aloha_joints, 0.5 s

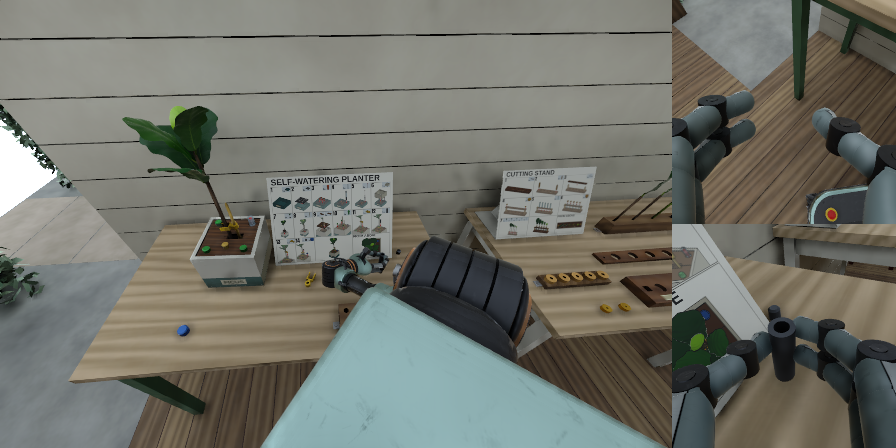R joints -4 26 71 -40 -94 -155, 282 -642 879, -34 -88 -33, -93 36 -3, 12, tips 0 -16 145, 12 13 146, -12 14 146. L joints -57 10 137 1 -29 88, 307 242 955, 78 -6 -63, -17 -98 -11, 42, tips 0 30 146, 12 -29 147, -12 -29 146. Torso joints 833. Base. Head -56 43. Camera 97 -69 1601, 41 -60 -69, -83 -56 0
[-0.992, 0.181, 2.395, 0.013, -0.507, 1.541, 0.33, 0.000, 0.030, 0.146, 0.012, -0.029, 0.147, -0.012, -0.029, 0.146, -0.065, 0.449, 1.233, -0.704, -1.636, -2.697, 0.10, 0.000, -0.016, 0.145, 0.012, 0.013, 0.146, -0.012, 0.014, 0.146, 0.833, 0.000, 0.000, 0.000, -0.971, 0.758]

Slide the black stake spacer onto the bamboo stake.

[-0.992, 0.181, 2.395, 0.014, -0.507, 1.540, 0.33, 0.000, 0.030, 0.146, 0.012, -0.030, 0.147, -0.012, -0.029, 0.146, -0.221, 0.517, 1.558, -0.466, -1.826, -2.466, 0.00, 0.000, -0.001, 0.139, 0.012, 0.002, 0.142, -0.012, 0.002, 0.142, 0.833, 0.000, 0.000, 0.000, -0.970, 0.758]
